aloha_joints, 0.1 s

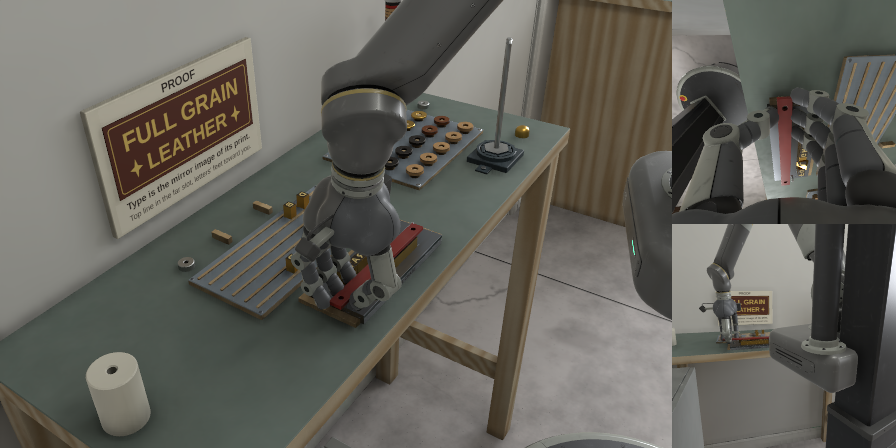R joints -33 23 -9 118 -17 43 42, 512 173 54, 10 -9 -99, 91 -40 13, 14, tips 0 -18 174, 30 17 178, 0 19 179, -30 21 181. Torso joints 803. Base. Camera 333 833 631, 23 -79 -57, -97 -26 -3
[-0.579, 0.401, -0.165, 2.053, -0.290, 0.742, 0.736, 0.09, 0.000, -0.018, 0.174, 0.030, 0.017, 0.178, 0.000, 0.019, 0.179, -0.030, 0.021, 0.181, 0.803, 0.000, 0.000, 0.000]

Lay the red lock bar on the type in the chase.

[-0.580, 0.406, -0.163, 2.056, -0.286, 0.732, 0.741, 0.00, 0.000, -0.003, 0.168, 0.030, 0.007, 0.174, 0.000, 0.006, 0.174, -0.030, 0.015, 0.179, 0.803, 0.000, 0.000, 0.000]
